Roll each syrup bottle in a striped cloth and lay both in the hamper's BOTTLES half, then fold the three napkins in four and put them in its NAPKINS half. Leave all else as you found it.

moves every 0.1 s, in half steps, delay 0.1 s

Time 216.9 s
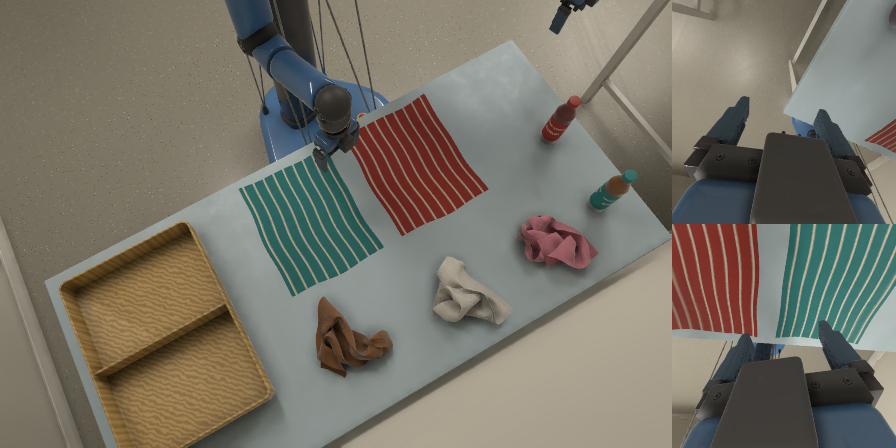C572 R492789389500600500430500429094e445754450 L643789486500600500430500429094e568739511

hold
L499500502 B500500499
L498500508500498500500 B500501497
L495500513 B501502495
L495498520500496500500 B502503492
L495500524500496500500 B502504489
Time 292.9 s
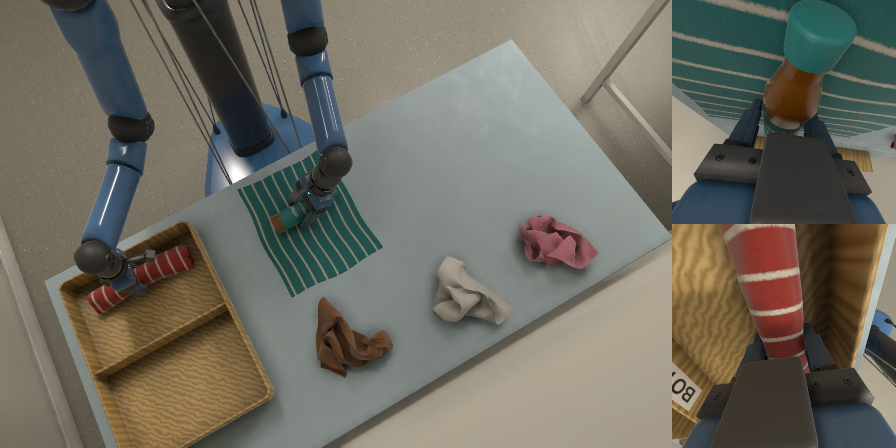C572 R361824318500600500451500587059e372762397 L464826363453585474549500413070e474763455

hold
hold
hold
R500500500498500499492
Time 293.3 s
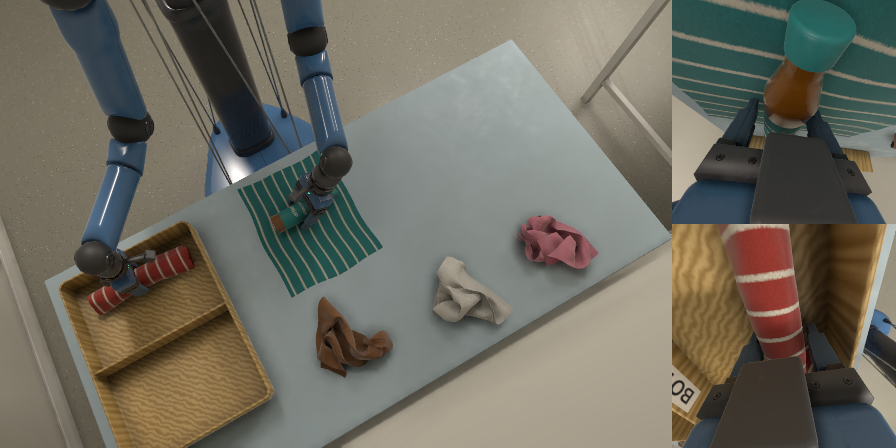C572 R360824318500600500451500587062e372761397 L464826363453585474549500413070e474763455

hold
hold
R500498500
hold
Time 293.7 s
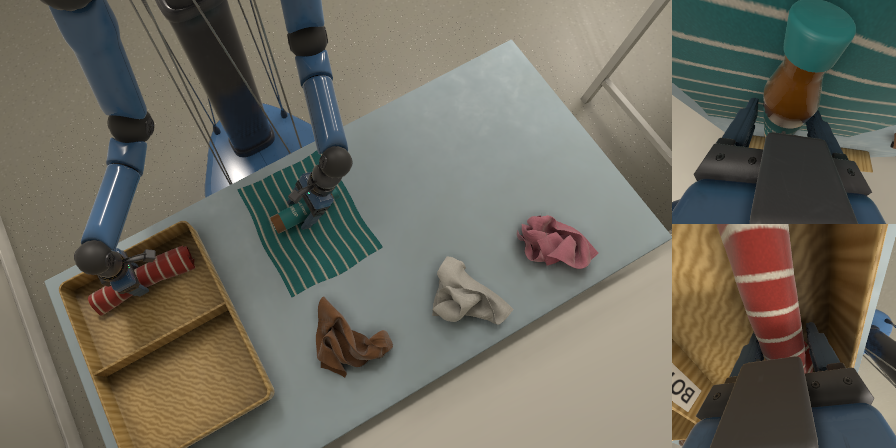C572 R360824318501600500451501587062e372762397 L464826363453585474549500413070e474763455

R500500500499500502505 L500500500500500500503
R500500500
hold
hold
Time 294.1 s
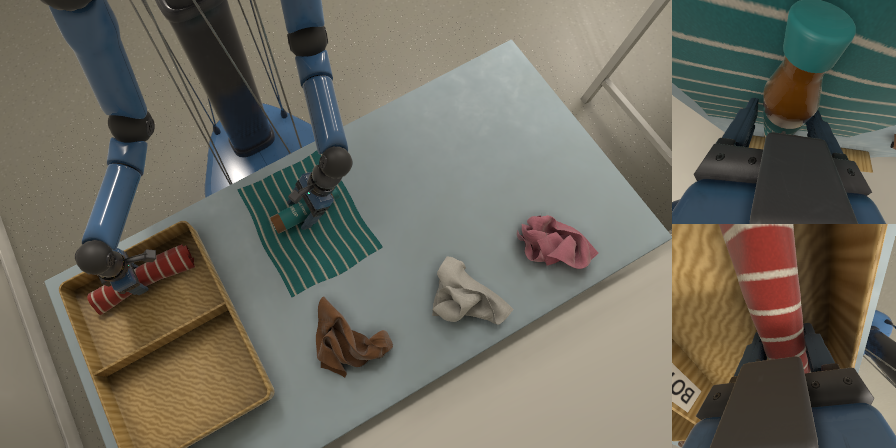C572 R361824318500600499451501587054e372762397 L464826363453585474549500413070e474763455

hold
hold
R500500500501500498505
hold
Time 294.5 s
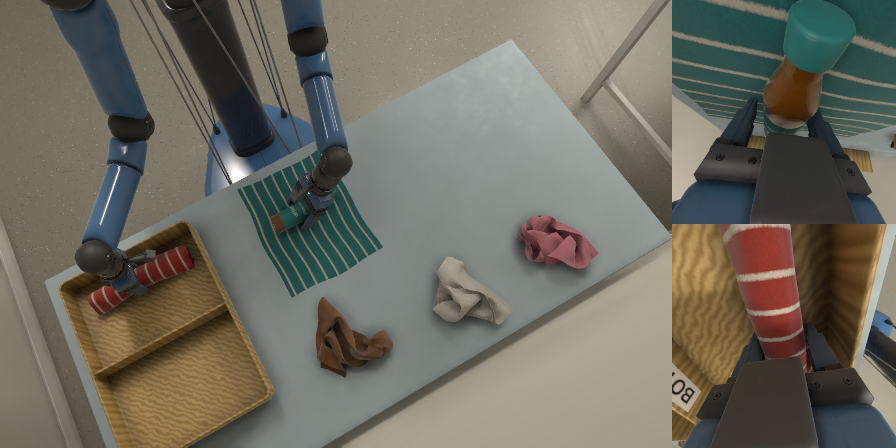C572 R361824318500600499451501587064e372762397 L464826363453585474549500413073e474763455

R500498500500500500506 L499498502498500499505
hold
L500498500500500500500
R500488500 L504486502
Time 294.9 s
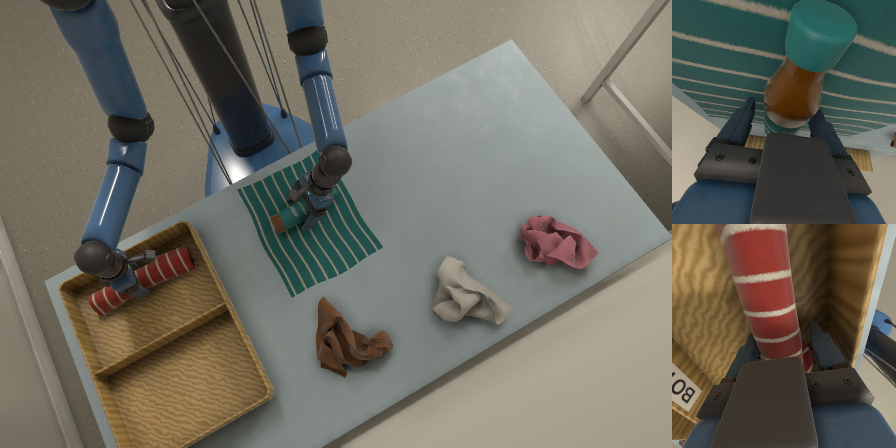C572 R361824318500600500451500587070e372762397 L464826363454585474549499413078e474763456

R500474500 L507470504
R500462500 L511456505
R501456503 L512450508
R499456502 L513454509
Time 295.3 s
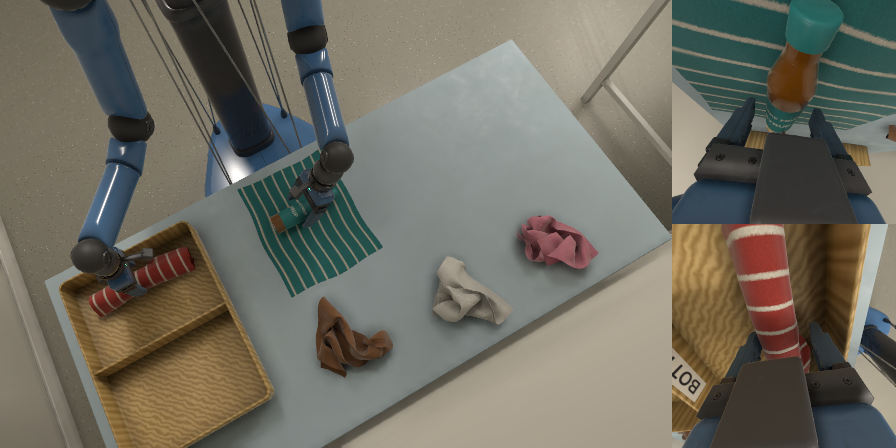C572 R361819318500600499451501587070e372762397 L465820364454585474549500413078e474763457

R502460501 L513464509501500498494
R505468503500492500500 L512480515503500495500
R512476504498484499500 L513496522505500489488
R518480509496478500500 L514502530505498485500
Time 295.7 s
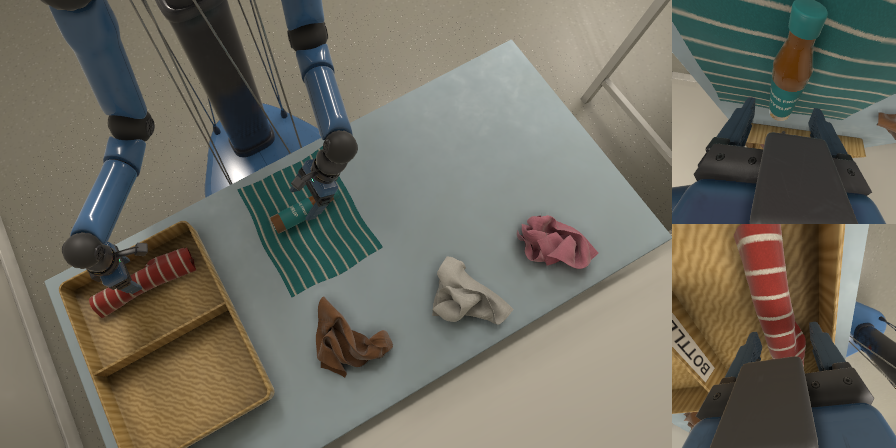C572 R361810318500600499447501585070e372762398 L468812367456586475549499413078e473764459

R522480513494474499500 L513502536505498482483
R526480515495470497500 L512502539506500479500
R527480513495468497500 L511502541508500479494
R527486513494470499500 L511502537508498479500
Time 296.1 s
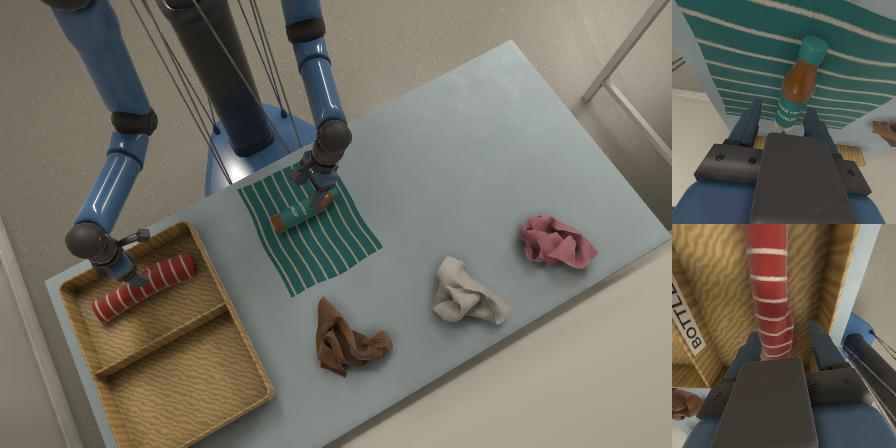C572 R366806320502600495433505574070e373763401 L471813374468592478550497413061e472764464

R524488510494472499500 L510502534506498479495
R521490508495476497500 L506500528505500482500
R514492507496480498500 L505502521505500487500
R507496504498488499500 L504500511
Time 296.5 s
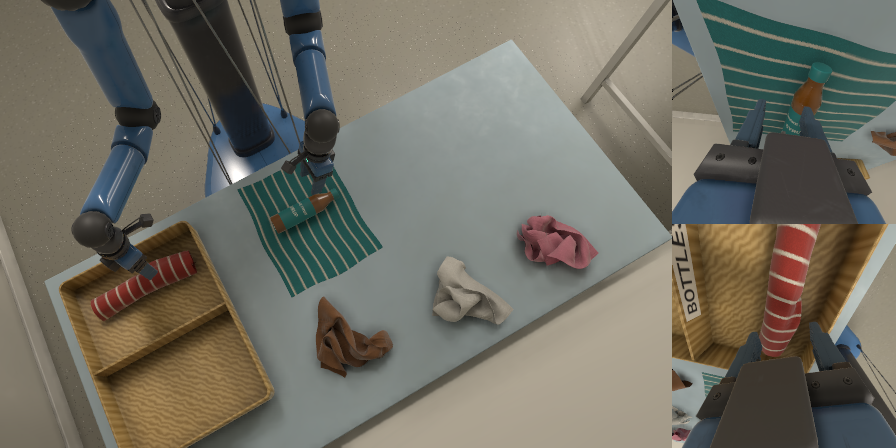C572 R371803323505599491418509556070e374764406 L473813382483597482549493413050e470765471

R502498501 L500500504
hold
hold
hold
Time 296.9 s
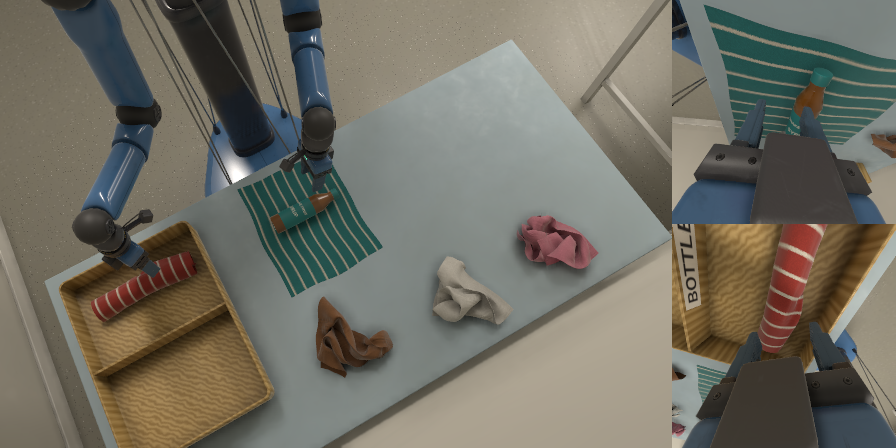C572 R372803323505599491416509553070e374764406 L473813383485597483549493413050e470765471

hold
hold
R500500500
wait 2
R503500504499492502497 L500500500501500498500
R508500506499486502500 L501500503
R512500511499482502500 L500500504
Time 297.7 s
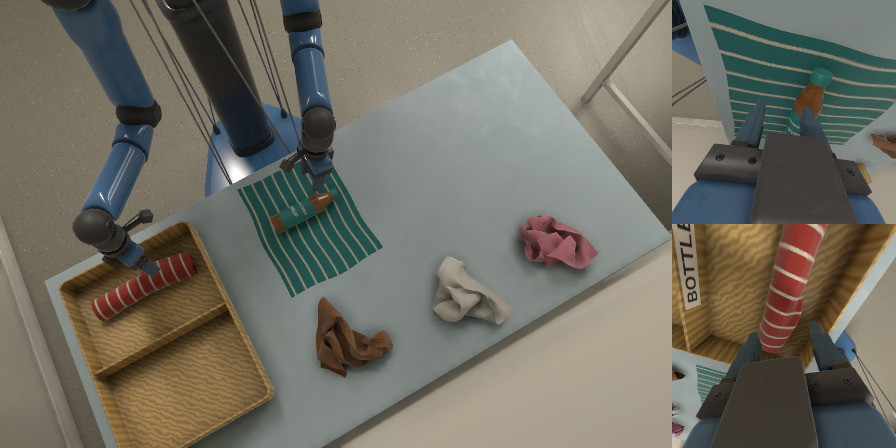C572 R372803324505599491415509551070e374764407 L473813383485598484549493413050e470765471

R514500512499478502500 L501500507503500499497
R516500513499476502495 L501500507
R518500513499474502496 L499500506501500498500
R521500517499472502500 L499500506501500498500
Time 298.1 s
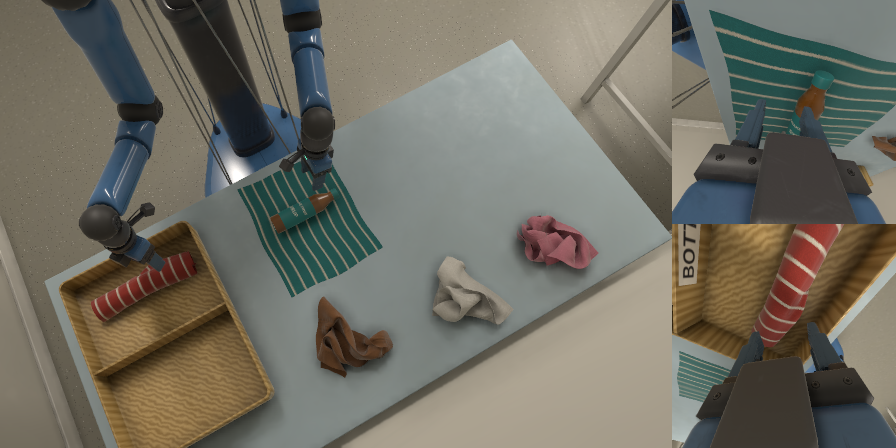C572 R375803326505599491407508537065e375764409 L473814384486598485549494413050e470765471

R523500521498472504500 L501500507
R523500521498470504500 L502502510503500499500
R525500522499468502497 L501502512
R528500521499468502500 L499502511502500496500
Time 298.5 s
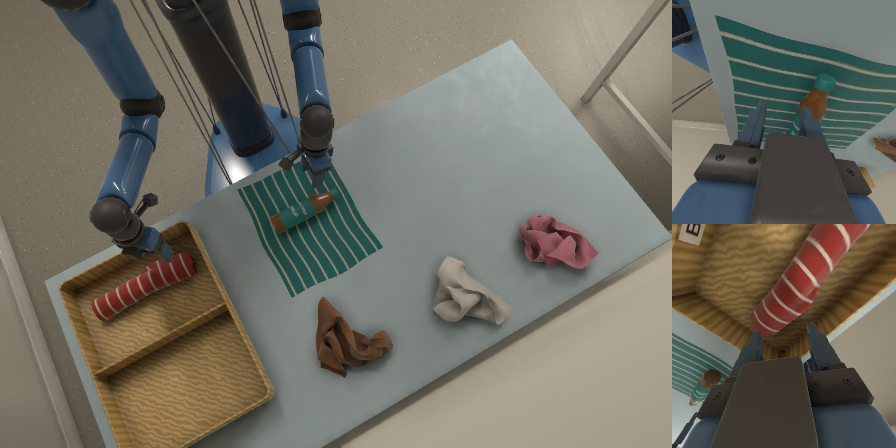C572 R381803331505599491401506513060e376765414 L474814386487598486549494413047e470765473

R529500522498466504500 L500502509502500496497
R529502523498466504500 L502500510503500499500
R530500524498466504497 L501500512503500499500
R529500526498466504500 L501502512
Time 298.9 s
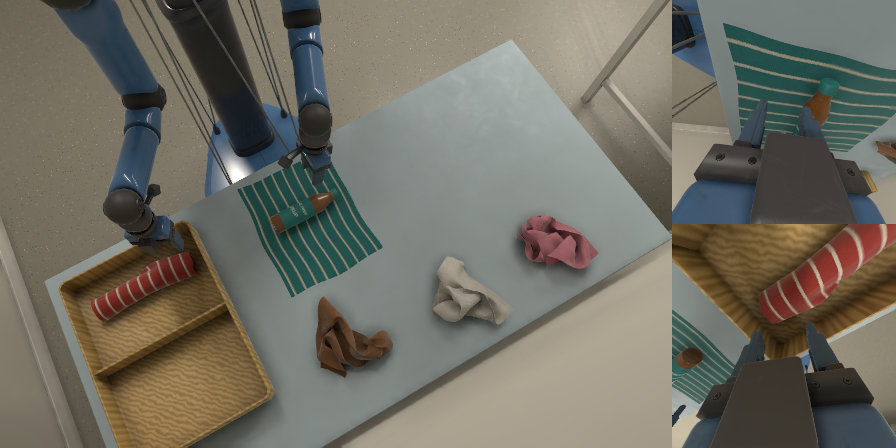C572 R386803335505599491401504490060e376765418 L474814388489599488549495413044e469765474

R529500526499464502500 L501502512501500498500
R532500525499464502500 L501500512504500497500
R532502525498464504496 L501502512
R530502524498464504500 L502502510501500498500
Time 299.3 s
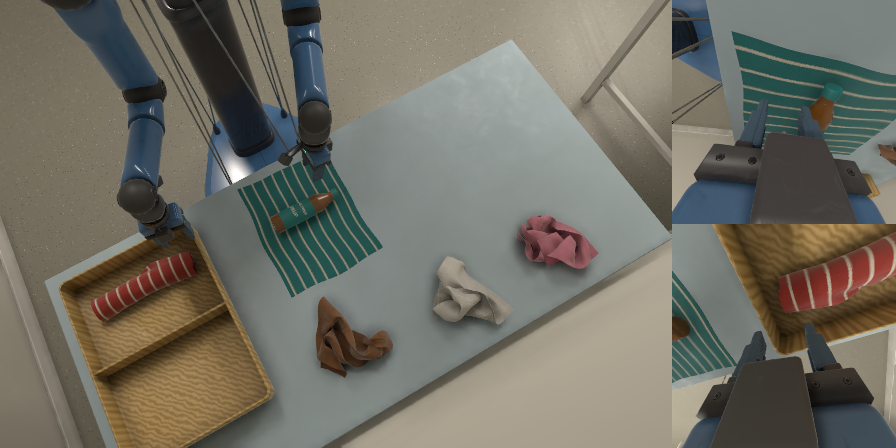C572 R393804341505599491407501463057e375765422 L474815390490599489549496413044e469765475

R529500526499466502500 L501502512502500496500
R529500526499466502500 L501502512
R529500526498466504497 L501502512503500499497
R528502525498466504500 L500502509503500499500
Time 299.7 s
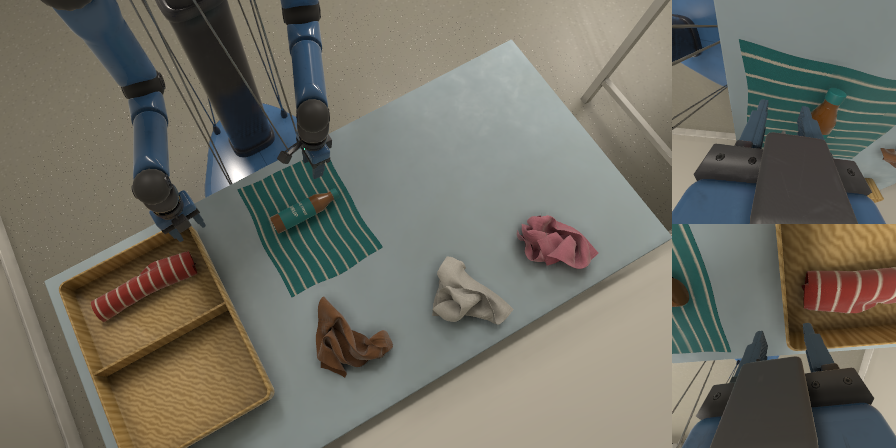C572 R400804346505599491420498440053e374765426 L474815393492599491549496413044e469765477

R527502522499468502500 L500502509
R528502525499468502500 L502502510502500496500
R527504527501468503496 L502502510
R528508530501466503500 L501504512504500497500
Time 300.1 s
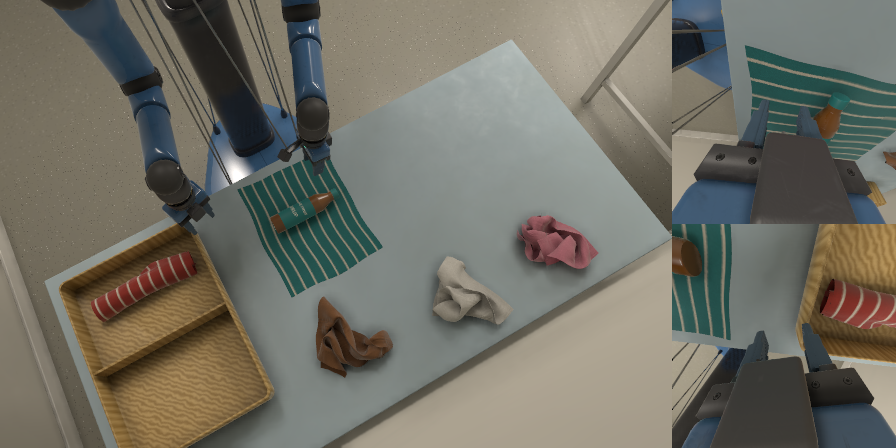C572 R407804353505599491440495420047e372764429 L474816395494600492549496413041e469765479

R529510532501466503500 L501504512
R530510533503466504500 L501504512504500497500
R530510533503464504497 L501504512504500497497
R529512535502464501500 L501506512
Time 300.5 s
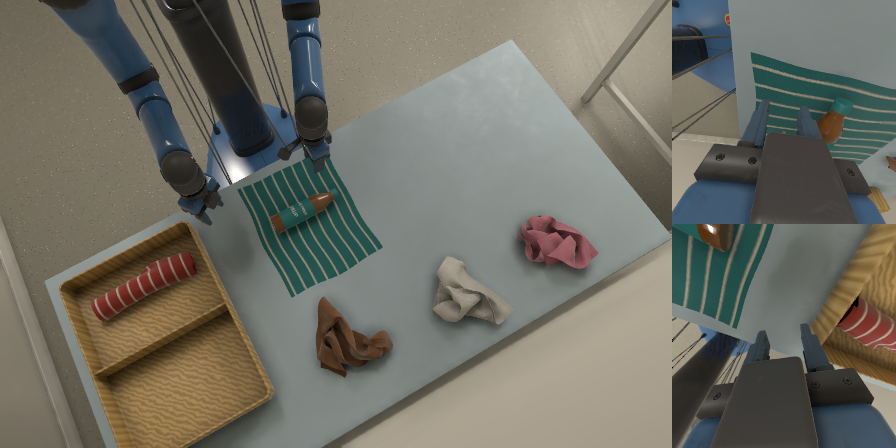C572 R413807360504600493464495407043e370764430 L474817398495600495549498413041e469765480

R529514535502466501500 L503506513501500498500
R529516535501466503500 L504504511502500496496
R530516533501464503496 L501504512504500497500
R529516532503466504500 L501506512504500497500
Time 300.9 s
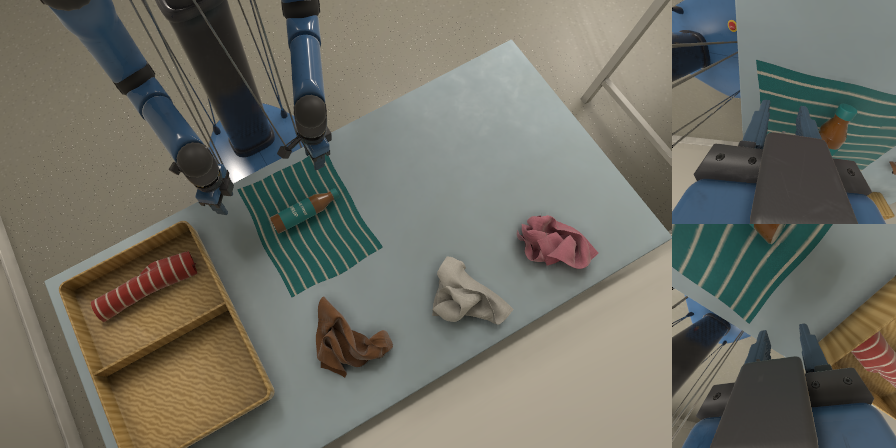C572 R419809366504600495487495401043e368764431 L475818400497600496549498413037e469765481

R527516531503466504500 L502508510504500497500
R525518530502468501500 L502508510
R524520528502468501497 L502506510503500499500
R521518524501470503500 L501506507502500496497
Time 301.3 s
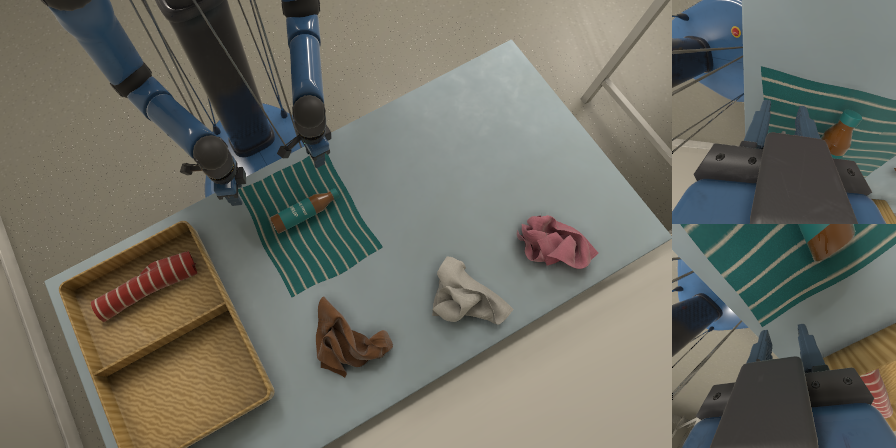C572 R425813373502600497513497401039e366764430 L475819402498600498549499413037e469765483

R521518522501472503500 L502508505
R518520518502472501500 L502508505503500499500
R515520514502474501500 L500508504
R511526510502480501500 L499514502
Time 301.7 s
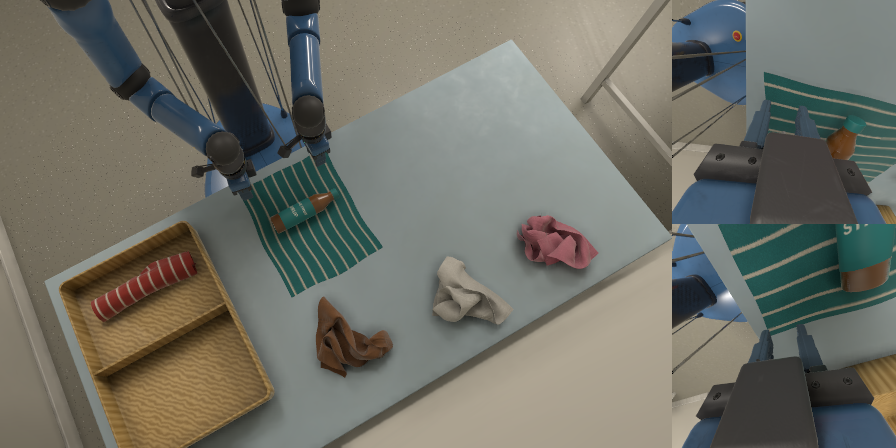C572 R430818379501600498537498407036e366764428 L476821404500600500549500413034e469764483

R508532506502486501497 L499518502
R504532504502488501500 L500518500
R503530504502490501500 L500520500
R502524501 L500518500
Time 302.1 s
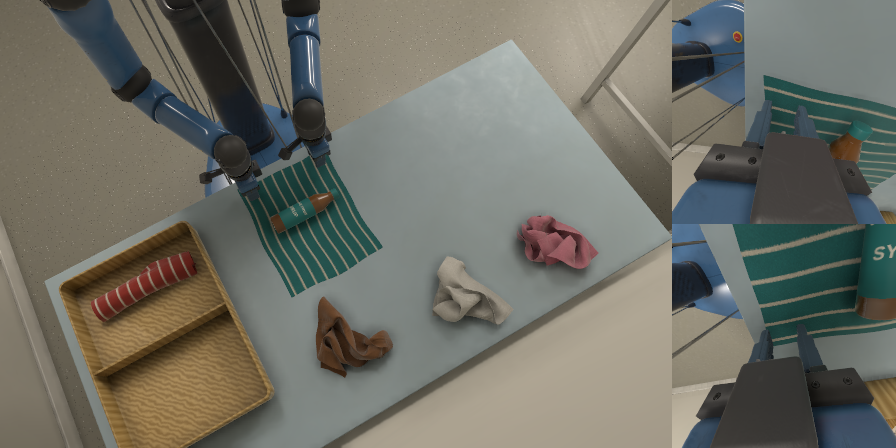C572 R431824380500600499547500412036e367764428 L475825404500600501549500413034e469764483

R500516500 L500514500
R500512500500500500500 L500510500
R499510502 L500510500
R500508500 L500508500
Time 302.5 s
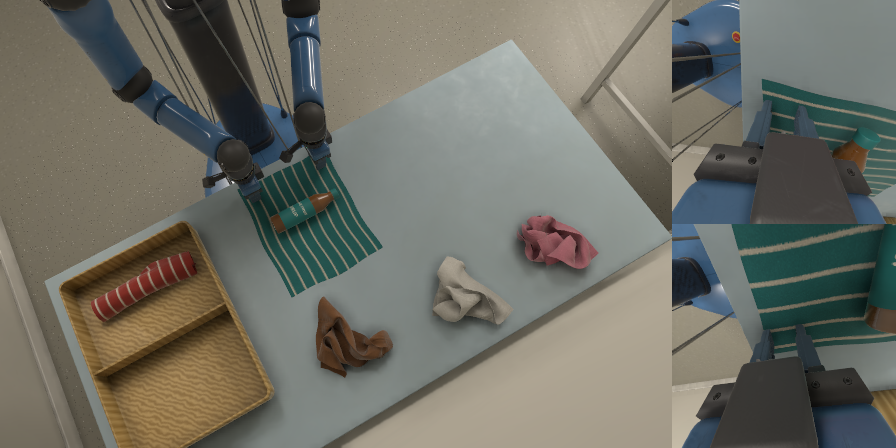C572 R431829380500600500549500413033e367764427 L475828404500600501549501413034e469764483

R500506500 L500506500
hold
hold
R500506500500500500493 L500504500500500500490
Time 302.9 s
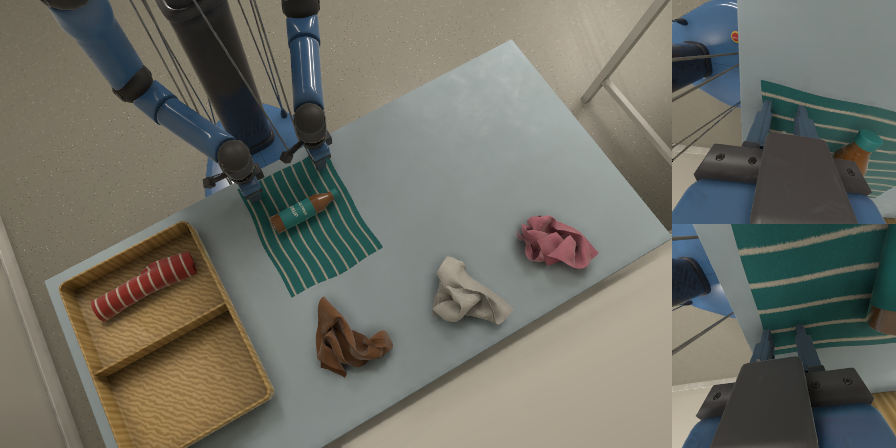C572 R431829380500600500549500413033e367764427 L475829404500600500549500413034e469764483

L500504500500500500490
R500506500500500500492 L500502500500500500490
L500504500500500500496
R498506499500500500503 L500504500500500500504
hold
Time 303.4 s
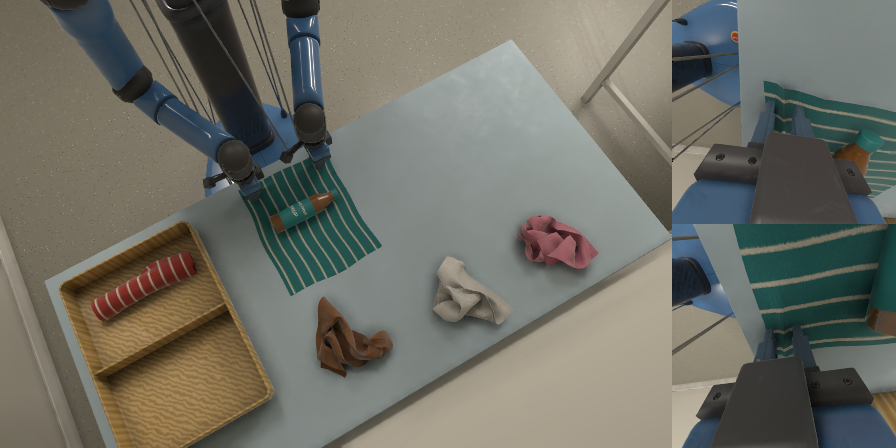C572 R431829380500600500549500413026e367764427 L475829404500600500549500413028e469764483

R501506498500500500496 L500504500500500500490
L501504498500500500490
R500506496500500500490 L502502496
R500506496 L502502496
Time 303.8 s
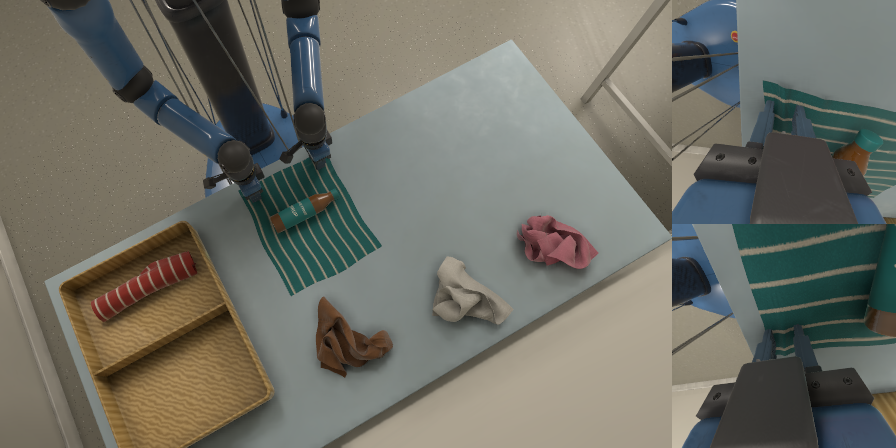C572 R432829380500600500549500413029e368764427 L475829404500600500549500413028e469764483

R502506496500500500490 L502502496500500500490
R502506496498500499490 L504502497500500500491
R503506495498500499490 L504502496500500500491
R500506496499500502491 L503502495500500500491
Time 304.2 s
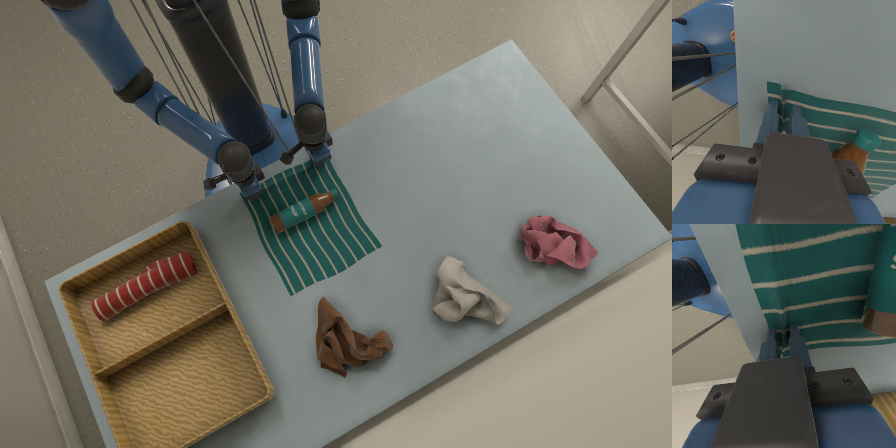C572 R432829379500600500549500413019e368764427 L476829403500600500549500413018e469765482

R501506494499500502490 L502502496501500498492
R503506495500500500495 L502502496501500498495
L502502496
R499506497 L504502497
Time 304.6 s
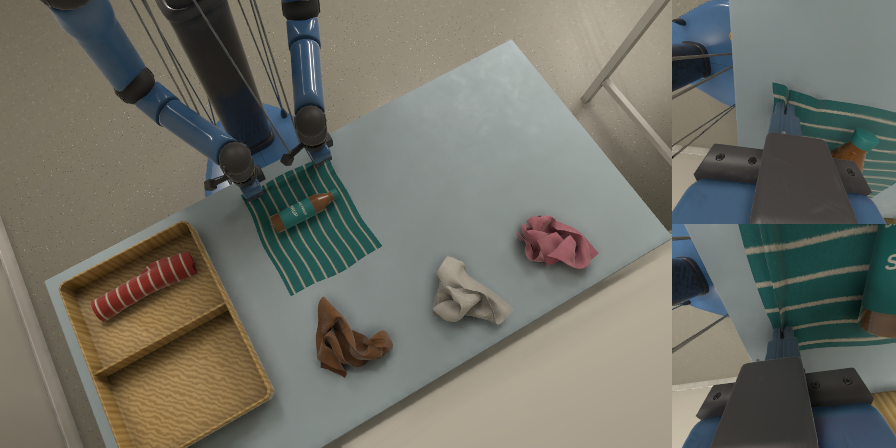C572 R432829378500600500549500413003e369765426 L476829402500600500549500413002e469765481

R500506496 L504502497
hold
hold
R500506500
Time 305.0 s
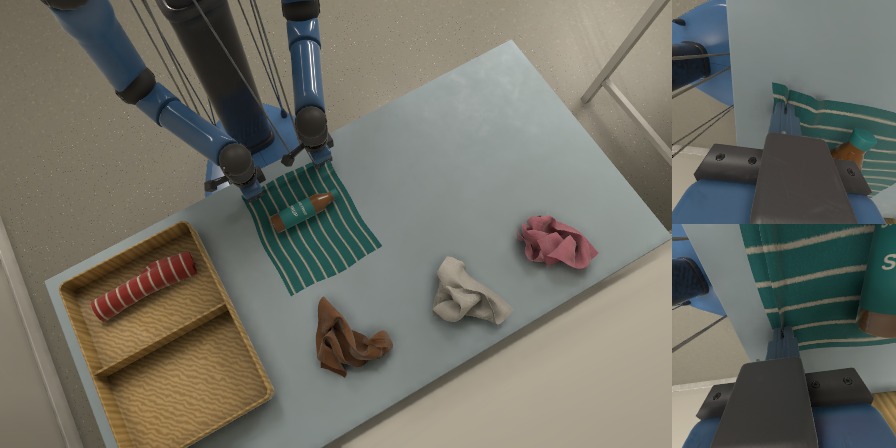C572 R433829378500600500549500413003e369765426 L477829402500600500549500413002e469765481

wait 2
R502496496 L501494498
R503488495498500499500 L502484496498498499500
R504476491 L503474495
R504470493498500499500 L502468496496500498500
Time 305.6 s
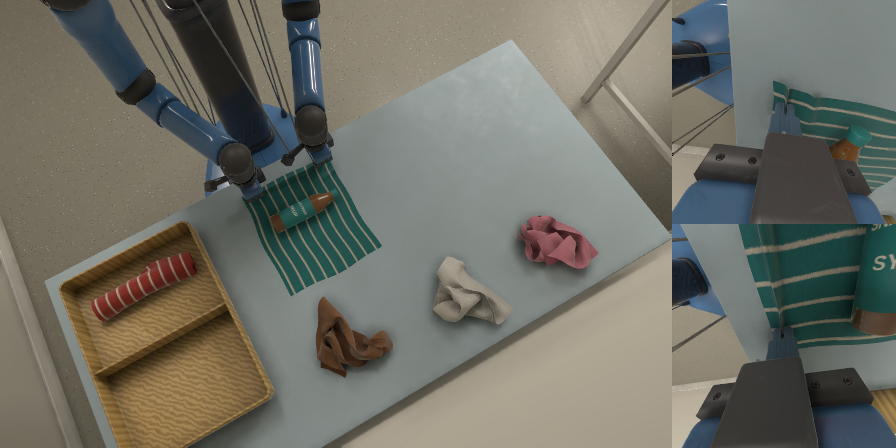C572 R433827377500600499549499413002e369765426 L477827401501600500549499413002e469765481

R504466491495500497500 L504466496
R504468491495500497500 L505468494495500497500
R505468489495500497500 L505468489493500496500
R507466486493502496500 L507468486493500496500
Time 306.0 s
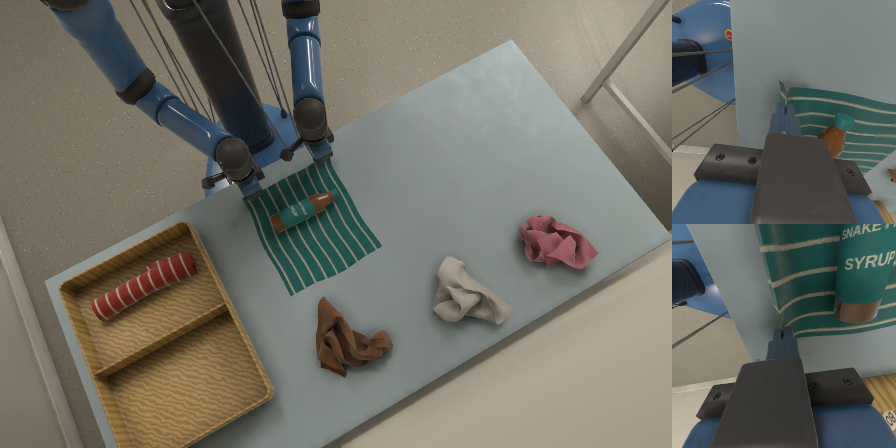C572 R434819375502600496549495413002e370765426 L478819400503600495549495413002e469765482

R512466481493502496500 L510466480493500496500
R514466476491500496500 L514466476494500495500
R514468476491498496500 L514468476494500495500
R511474479493500496500 L512474477493500496500
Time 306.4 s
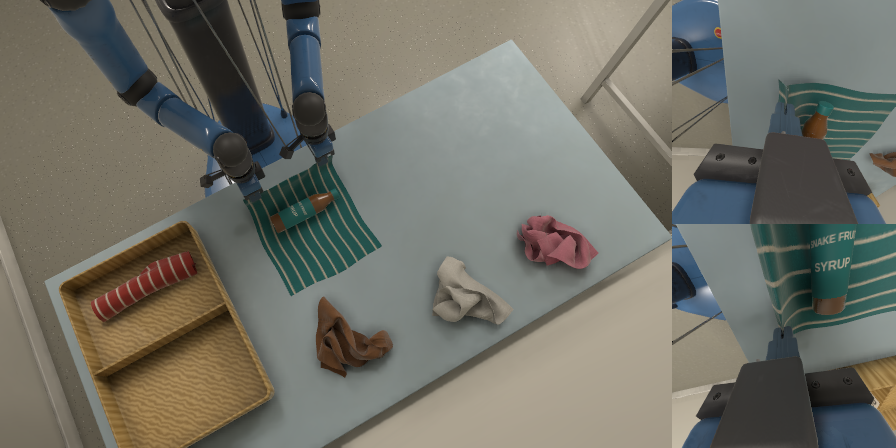C572 R437812370506599489549488413002e371765425 L481811395506599490549489413002e469765479

R506484487 L506486487
R502496496 L502496496498500499500
hold
hold
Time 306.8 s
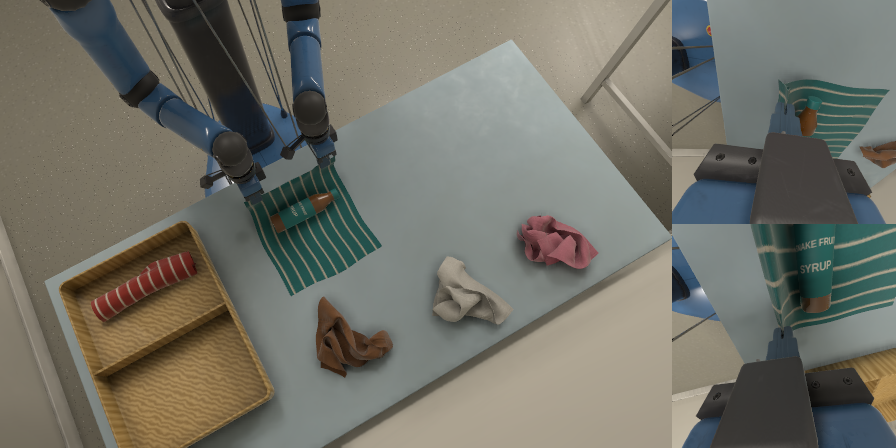C572 R438810368506599488548486413002e372765424 L482810393507599488549486414002e469765478

hold
L500500500
hold
L501500498
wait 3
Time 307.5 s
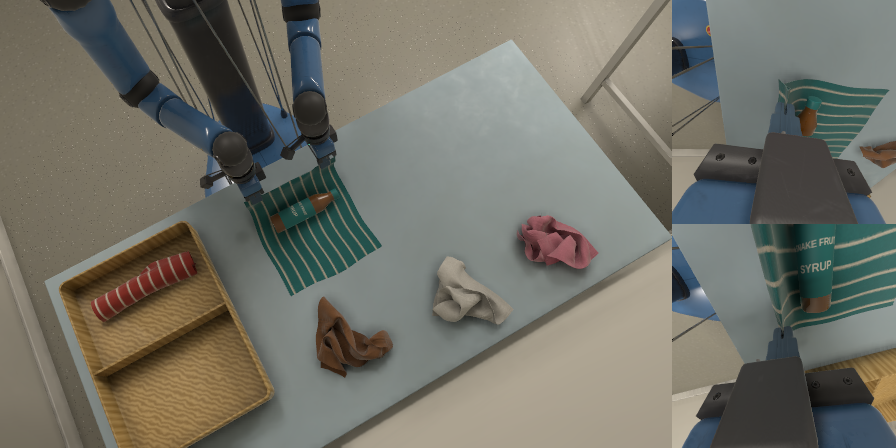C572 R438810368506599488548486413002e372765424 L482810393507599488549486414002e469765478

R506494487 L505494489
R514488476 L513490475
R520486465 L520488465
R522488462 L522488462
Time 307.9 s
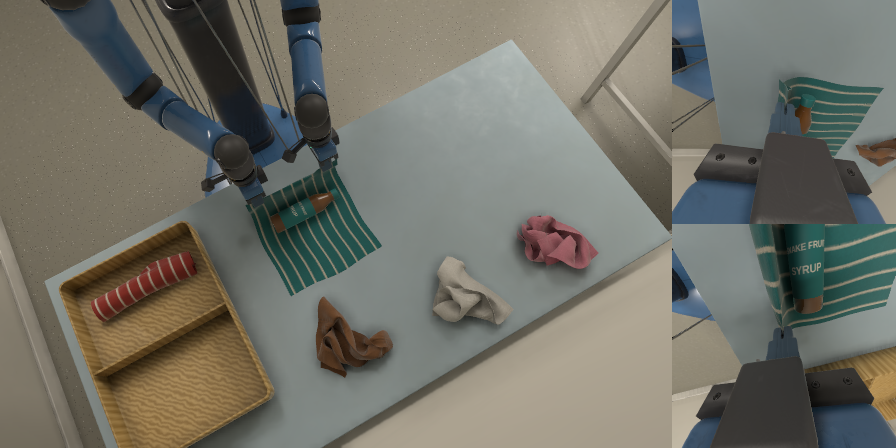C572 R440808364506599488548486413002e376765421 L484808388507599488549486414002e470765473

R521494463502500501500 L521494463504500502500
R518502464505500503500 L520502465505500503500
R517506466507500504500 L518506469507500504500
R517508471509500504500 L517508471509500504500
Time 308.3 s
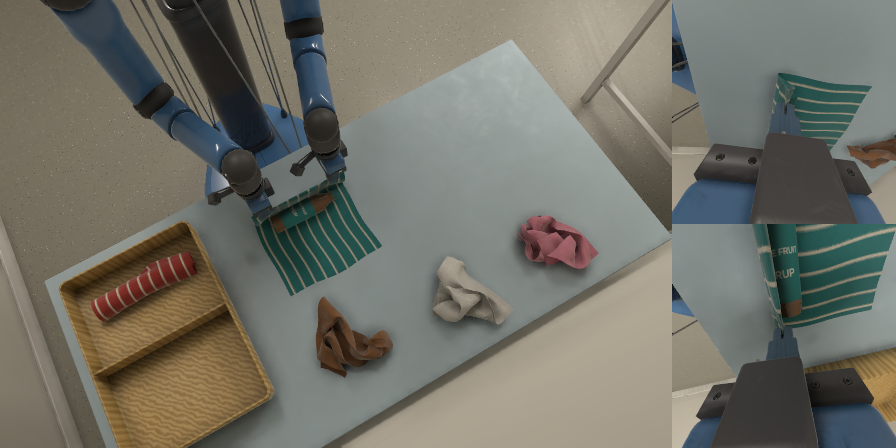C572 R445808356505600491548490413002e384764414 L488808380505600492549491413002e472764462

R515512474511500505500 L516512472511500505500
R514514476512500508500 L514514476513500506500
R511514479513500509500 L511514479513500509500
R510514480514500507500 L510514480513500509500
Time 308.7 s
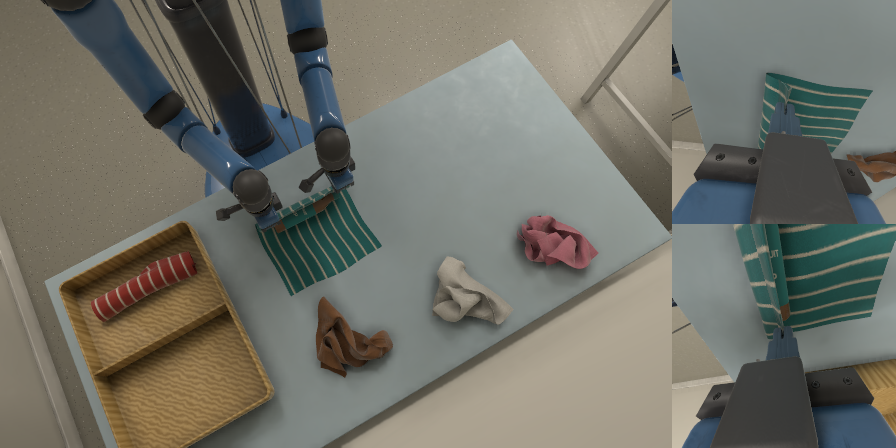C572 R448811351500600499549499413002e390763408 L491811375501600500549500413002e474763454

R510514480513500506500 L512514481513500506500
R512514481513500506500 L512514481513500506500
R512514481513500506500 L510514480513500506500
R509512482511500505500 L509512482511500505500
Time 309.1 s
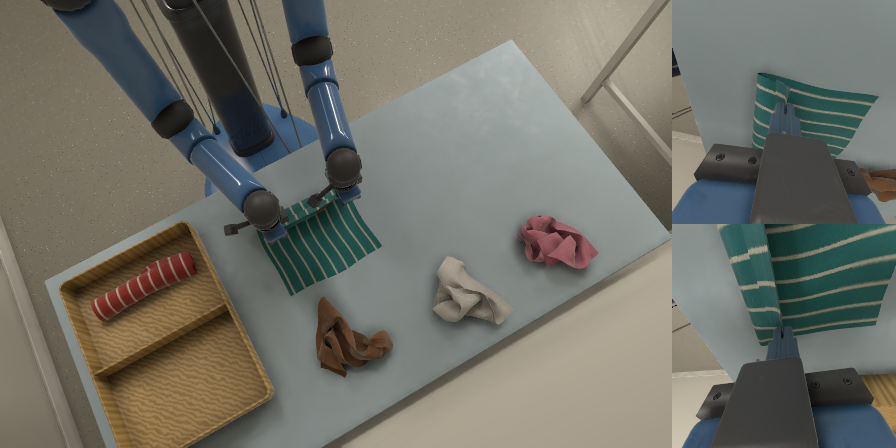C572 R450814347494599510548511413002e397760399 L494814371495599510549512413002e477759444

R507514486509500504500 L507512486509500504500
R505514489506500505500 L505514489507500504500
R504512491504500504500 L506512492505500503500
R504508493504500502500 L505510494503500504500
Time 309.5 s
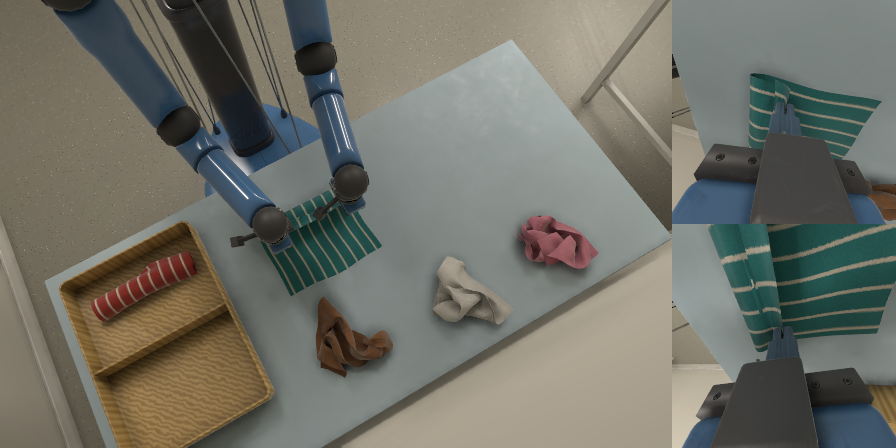C572 R452817344490598516548519414002e402756393 L495817368491598517548519415002e480756436

R502506496
hold
hold
R499498502
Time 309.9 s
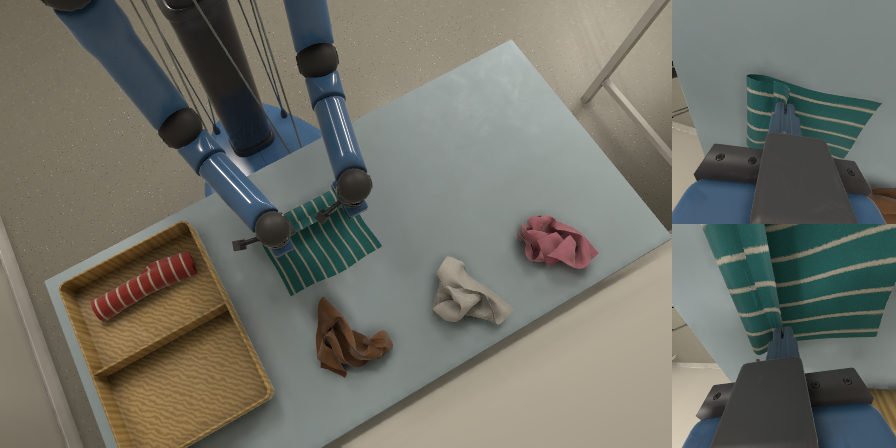C572 R452819343490598518548520414002e404755391 L496818367490598518548521415002e481755434

R499498502502500501508 L499500502500500500508
R500500500 L500500500
hold
hold
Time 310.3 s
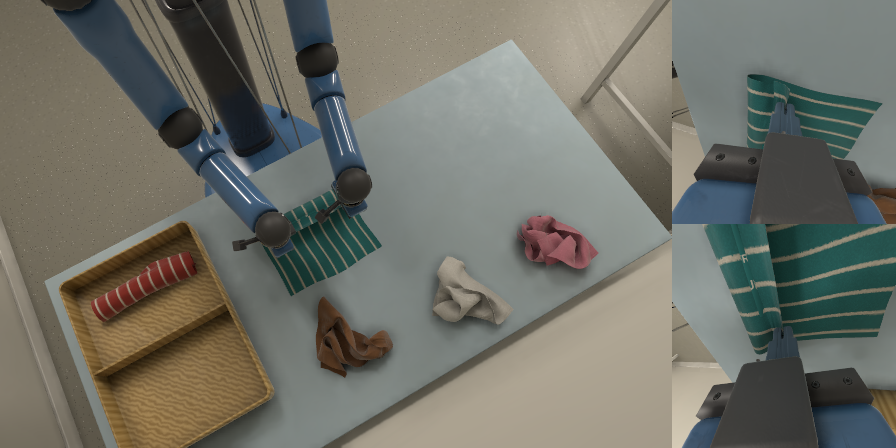C572 R452819343490598518547521415002e404755391 L496818367490598518548521415003e481755434

L500500500
hold
R500500500500500500510 L500500500500500500510
hold
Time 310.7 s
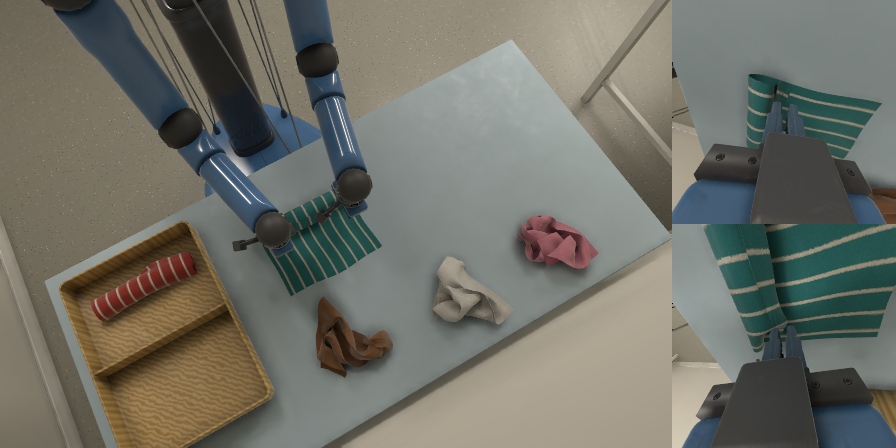C572 R452819343490598518547521415017e404755390 L496818367490598518548521415016e481755434

hold
R502502496498500499500 L502502496
R503504495496500498500 L503504495499500497500
R504504493496500498500 L504504493497500496500
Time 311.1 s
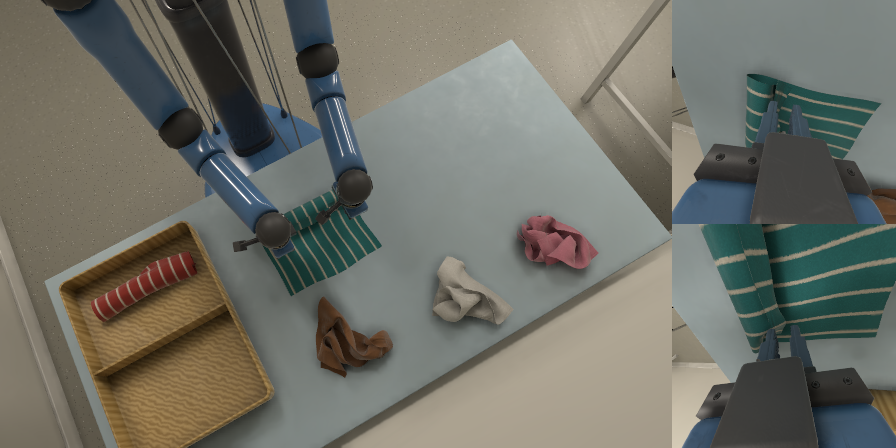C572 R453819342490598517548520414020e404755390 L496819367491598518548520415020e481754433

R504504491495500497500 L504504491495500497500
R508502484491500496500 L508502484491500496500
R513502479489500495500 L513502478489500495500
R514502476488500492500 L513502475487500494500
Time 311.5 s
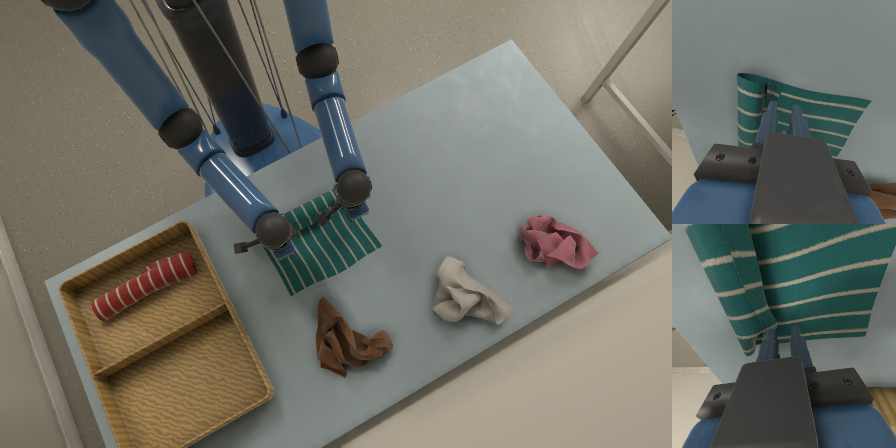C572 R454820339493599512548514413020e404755390 L498820364493599513549515414020e481754433

R513500478488500492500 L513500479487500494500
R509490487489506495500 L513490488487504494500
R504478496489512495500 L515478501489506495500
R503466499489514495500 L519466507490508493500
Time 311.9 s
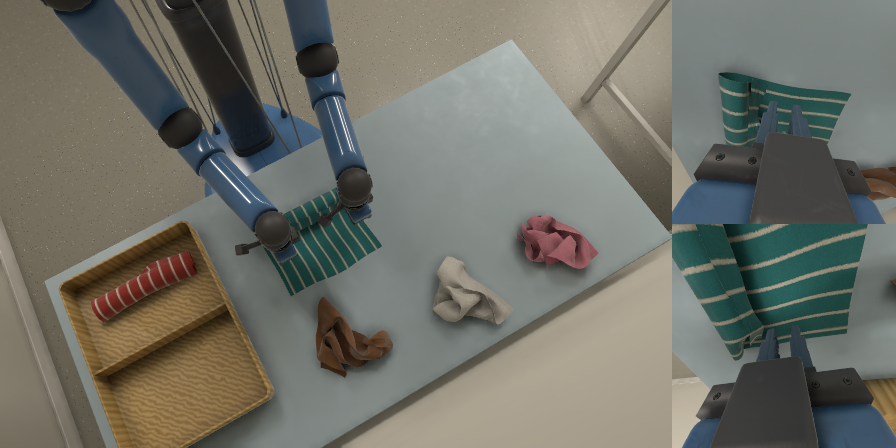C572 R457818335498600503545504411020e403756392 L501818360498600503547504412020e480756436

R504460500489514495500 L521460511490508493500
R506464501489516495500 L523464512489508495500
R506472501489518495504 L526472511489508495500
R504486504492522494500 L527484513494512495500
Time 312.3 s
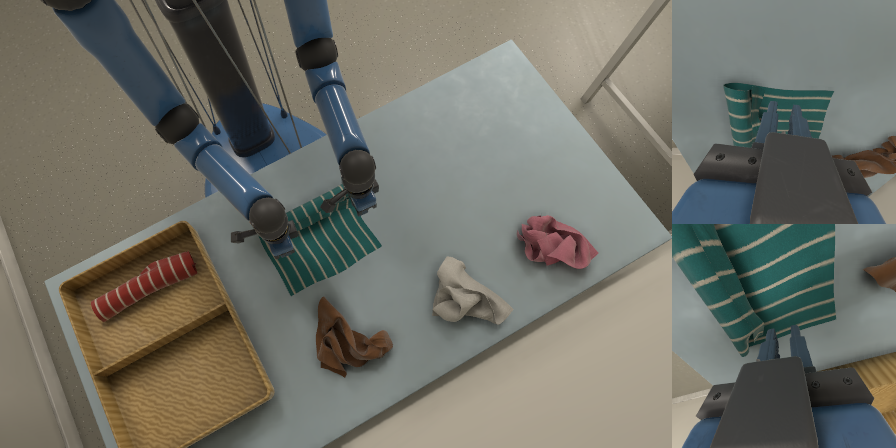C572 R458811335502600496535495406020e401757395 L506811363503600496542495409020e480758440

R504496509496526494509 L527494518497516496500
R504500515498530495500 L527498522499518497500
R504502520499534493504 L529496526499518497500
R502502523499534493500 L529498530499518497500
